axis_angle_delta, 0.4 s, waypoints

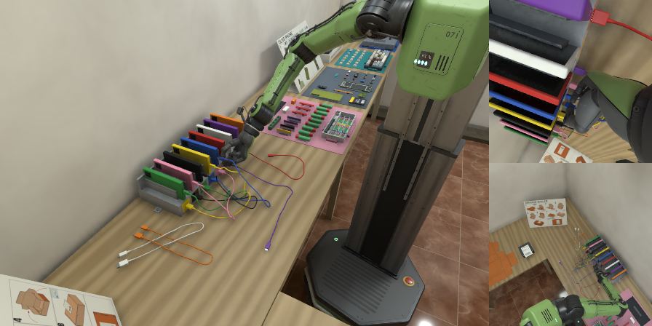R 376 -508 91, 99 -12 -7, -7 -1 -100, 2, tips 18 35 107, 18 58 107, 7 46 62, -10 43 55. Base. Camera 978 149 789, -58 -52 -63, -66 75 -2

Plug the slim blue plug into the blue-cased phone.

position: 0.0 -0.6 0.0; rotation: 0.69 -0.27 -0.67 1.6; gripper: 0.0; thumb: 0.1 0.6 -0.4; index: 0.1 -0.4 -0.2; middle: 0.0 0.0 -0.1; ring: 0.0 0.0 0.0
base: 0.0 0.0 0.0
